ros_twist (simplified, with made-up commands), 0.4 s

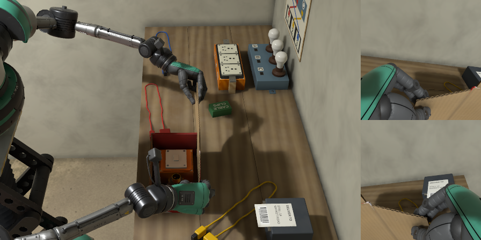R 591 -173 175, 19 74 -64, 98 -20 5, 0, tips 15 38 124, 24 52 125, 6 52 125, -10 41 58, -21 40 53. L 599 173 181, 18 -76 -62, -98 -18 -6, 0, tips 15 -37 124, 24 -50 125, 6 -52 125, -10 -41 57, -22 -41 51. Base. Camera 520 -1039 1155, 2 75 -66, 100 -3 0

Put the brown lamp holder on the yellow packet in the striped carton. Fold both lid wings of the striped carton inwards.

right_twist: {linear: {x: -0.062, y: 0.027, z: 0.001}, angular: {x: 0.15, y: 0.12, z: -0.64}}
right_gripper: {position: 0.000}
right_thumb: {thumb_x: 0.000, thumb_y: 0.000, thumb_z: 0.000}
right_index: {index_x: 0.000, index_y: 0.000, index_z: 0.000}
right_middle: {middle_x: 0.001, middle_y: -0.002, middle_z: -0.002}
right_ring: {ring_x: -0.002, ring_y: 0.005, ring_z: -0.006}
right_little: {little_x: -0.001, little_y: 0.004, little_z: -0.005}
left_twist: {linear: {x: -0.063, y: -0.025, z: 0.000}, angular: {x: -0.15, y: 0.12, z: 0.63}}
left_gripper: {position: 0.000}
left_thumb: {thumb_x: 0.001, thumb_y: -0.002, thumb_z: 0.000}
left_index: {index_x: 0.000, index_y: 0.000, index_z: 0.000}
left_middle: {middle_x: 0.000, middle_y: 0.000, middle_z: 0.000}
left_ring: {ring_x: -0.002, ring_y: -0.003, ring_z: -0.003}
left_little: {little_x: 0.000, little_y: 0.000, little_z: 0.000}
cmd_vel: {linear: {x: 0.000, y: 0.000}, angular: {z: 0.000}}
